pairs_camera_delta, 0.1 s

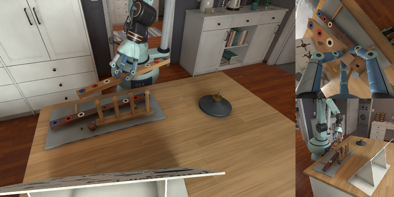R -116 -94 676, -40 85 34, 71 6 70, 24, tips 0 -13 141, 21 7 146, -23 8 146. Base. Camera 515, 0 -78 -63

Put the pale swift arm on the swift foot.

position x=+51 y=-8 z=-14 rotation rx=+0.0 ry=-4.2 rz=-4.3 grip=-15 thumb thumb_x=+0 thumb_y=+3 thumb_z=-1 index index_x=-23 index_y=-6 index_z=-11 middle middle_x=+22 middle_y=-8 middle_z=-11 | base forward=+0 left=+0 turn_left=+0.0
